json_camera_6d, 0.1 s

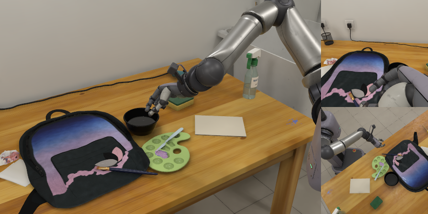R -29 9 1022, -64 76 6, -30 -33 89, 10, tips 13 23 104, 13 56 104, 6 37 61, -9 34 55. Camera 1506, 0 -86 -50
{"arm": {"position": [-0.029, 0.009, 1.022], "rotation": [-0.702, -0.558, -0.442, -0.302, -0.328, 0.895], "gripper": 0.010, "thumb": [0.013, 0.023, 0.104], "index": [0.013, 0.056, 0.104], "middle": [0.006, 0.037, 0.061], "ring": [-0.009, 0.034, 0.055]}}

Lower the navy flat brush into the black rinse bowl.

{"arm": {"position": [-0.040, 0.046, 1.043], "rotation": [-0.737, -0.579, -0.348, -0.112, -0.404, 0.908], "gripper": 0.019, "thumb": [0.012, 0.017, 0.104], "index": [0.012, 0.061, 0.105], "middle": [0.005, 0.037, 0.063], "ring": [-0.009, 0.034, 0.056]}}
